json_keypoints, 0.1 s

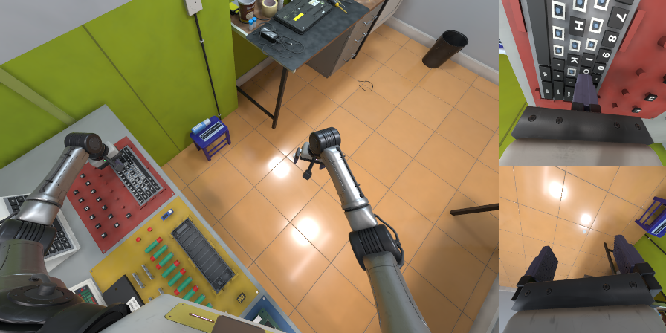R 565 -139 58, 0 0 -100, 0 100 0, 94. L 366 632 26, 0 0 -100, -86 51 0, 0. Camera 214 14 773, 35 9 -93, 26 -97 0
{"right": {"points": [565.0, -139.1, 178.4, 565.0, -196.2, 58.4, 565.0, -82.2, 58.4]}, "left": {"points": [366.6, 632.7, 146.1, 357.7, 637.6, 26.1, 374.9, 627.4, 26.1]}}

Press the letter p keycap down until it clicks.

{"right": {"points": [565.0, -139.4, 178.4, 565.1, -196.4, 58.4, 565.0, -82.4, 58.4]}, "left": {"points": [366.8, 631.7, 136.1, 357.8, 636.7, 16.1, 375.1, 626.4, 16.1]}}
